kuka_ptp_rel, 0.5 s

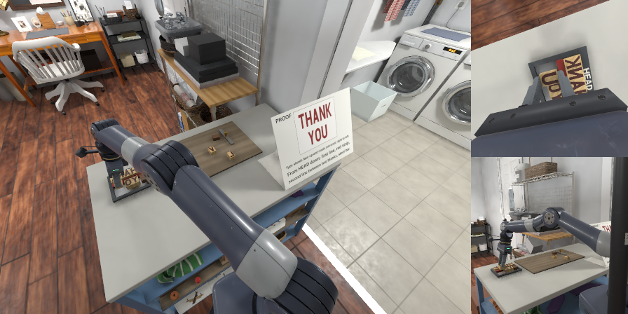R joints -40 73 24 15 78 -73, 557 484 68, -9 25 -97, 94 34 0, 35. Torso joints 502. Base. Head -12 47. Camera 19 139 687, 67 -14 -73, -21 -98 0

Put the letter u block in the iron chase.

PTP_REL {A1 0.09, A2 0.93, A3 0.28, A4 0.07, A5 -1.14, A6 -0.40}
GRIP(0.0)
